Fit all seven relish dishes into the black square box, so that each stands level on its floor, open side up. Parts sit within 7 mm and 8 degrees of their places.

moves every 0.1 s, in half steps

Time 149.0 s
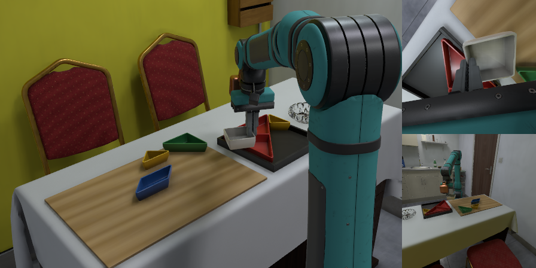C528 R532646524499600499401499484003

R599500597501522497500
R597500596502522499500
R597506596502520499500
R594512595502520499500
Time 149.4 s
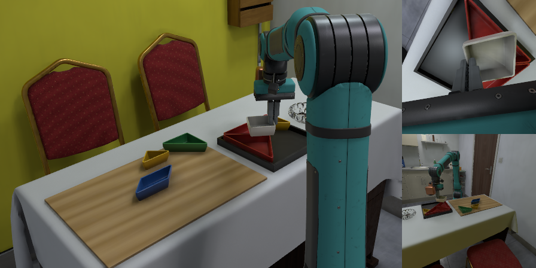C528 R550646541500600500400500497003

R592522592502518499500
R584526585500514500500
R566526564500510500500
R544520544
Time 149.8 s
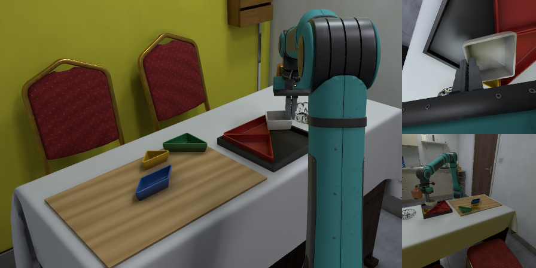C528 R565651556499600499400499506003

R523510522
hold
hold
hold
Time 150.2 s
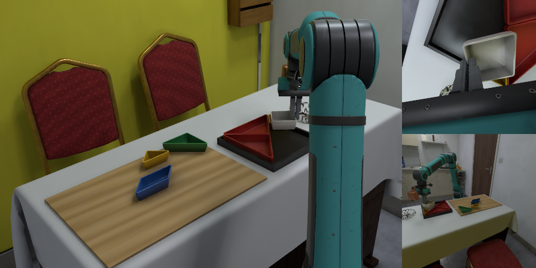C528 R568652559500600500400500507003

hold
hold
hold
R498496496
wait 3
R497506499501500502500
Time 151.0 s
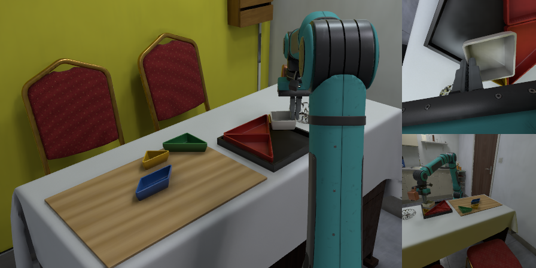C528 R568652559500600500400500507003

R497518499502500504500
R497530499
R499536498
R498536496
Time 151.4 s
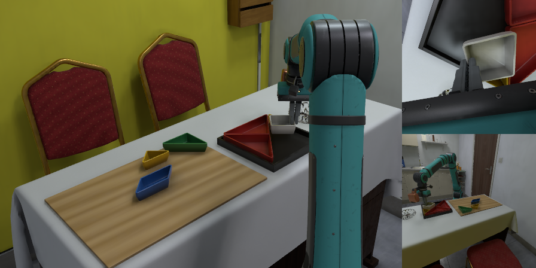C528 R567657559498600500400498507003

R501532497
R500524496
R501518497
R499510498
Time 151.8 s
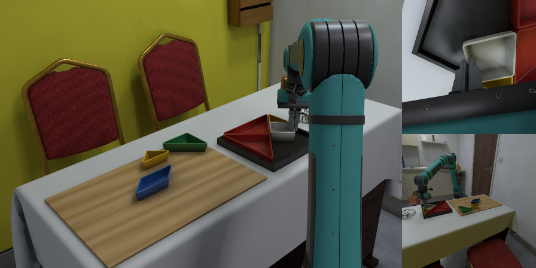C528 R567663559498600500400498507003

R499502498500500500523
hold
hold
hold
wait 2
